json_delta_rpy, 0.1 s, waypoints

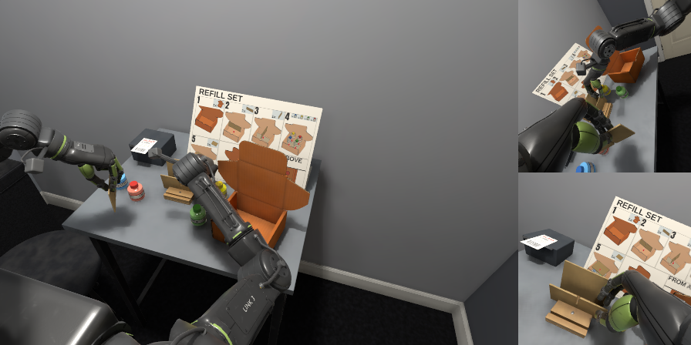R 591 24 880, 14 30 -94, 99 -2 14, 14, tips 15 31 125, 24 62 125, 6 59 124, -10 40 66, -21 39 60. L 419 168 967, 5 -4 -100, -67 74 -6, 0, tips 15 -40 124, 25 -52 125, 6 -54 125, -10 -43 56, -22 -41 51. Base. Camera -13 -337 1506, 73 19 -65, 28 -96 3

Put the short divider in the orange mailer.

{"right": {"position": {"x": 2.1, "y": 0.3, "z": -14.1}, "rotation": {"roll": -0.4, "pitch": 2.3, "yaw": 0.3}, "grip": 0.05, "thumb": {"thumb_x": 0.0, "thumb_y": 6.0, "thumb_z": 0.0}, "index": {"index_x": 0.0, "index_y": -5.0, "index_z": 0.0}, "middle": {"middle_x": 0.0, "middle_y": -3.0, "middle_z": 1.0}, "ring": {"ring_x": 0.0, "ring_y": -0.1, "ring_z": 0.0}, "little": {"little_x": 0.9, "little_y": 0.1, "little_z": -0.7}}, "left": {"position": {"x": 1.9, "y": -0.6, "z": -1.0}, "rotation": {"roll": -0.1, "pitch": 0.1, "yaw": 0.0}, "thumb": {"thumb_x": 2.2, "thumb_y": -18.2, "thumb_z": -7.3}, "index": {"index_x": -3.3, "index_y": 10.4, "index_z": -4.5}, "middle": {"middle_x": -0.3, "middle_y": 6.2, "middle_z": -3.3}, "ring": {"ring_x": -0.1, "ring_y": -0.3, "ring_z": -0.2}, "little": {"little_x": 0.4, "little_y": 0.0, "little_z": 0.0}}, "base": {"forward": 0.1, "left": 0.0, "turn_left": 0.0}}
